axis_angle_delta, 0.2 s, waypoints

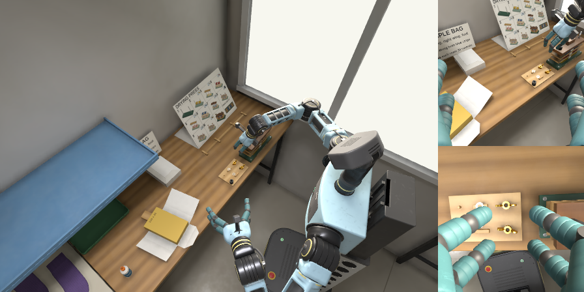R 508 -217 154, 32 -1 -95, -28 -96 -8, 32, tips 19 -24 131, 19 24 131, -19 24 131, -19 -24 131. L 394 238 403, 58 -75 -33, -79 -61 -1, 112, tips 19 66 131, 19 -66 131, -19 -66 131, -19 66 131. Base. Camera 260 596 1231, 26 -56 -78, -92 -40 -1

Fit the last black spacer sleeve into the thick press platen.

right position: 0.2 5.4 -4.1; rotation: 0.23 0.02 -0.97 17.0; thumb: 0.0 0.0 0.0; index: 0.0 0.0 0.0; middle: 0.0 0.0 0.0; ring: 0.0 0.0 0.0
left position: 0.0 0.0 0.0
base: 0.0 0.0 0.0
